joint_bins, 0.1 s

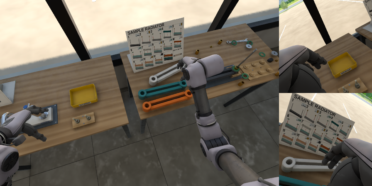R joints 18 16 110 11 -90 23, 545 -350 274, 3 13 -99, 96 -29 -1, 59, tips 15 10 124, 24 84 125, 5 84 125, -11 40 66, -27 38 60. L joints 6 36 136 38 -93 33, 450 311 336, 0 -20 -98, -100 0 0, 96, tips 15 12 123, 26 -105 124, 5 -106 125, -16 -106 122, -40 -102 103. Torso joints 602. Base. Head -17 64. Camera 219 -18 874, 42 -13 -90, -30 -96 0

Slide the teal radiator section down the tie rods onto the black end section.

123 120 122 122 139 119 158 128 128 128 128 128 128 128 128 128 128 128 128 128 128 128 128 128 128 128 128 128 255 128 128 128 128 128 128 128 128 128 128 128 128 128 128 128 128 128 128 128 128 128
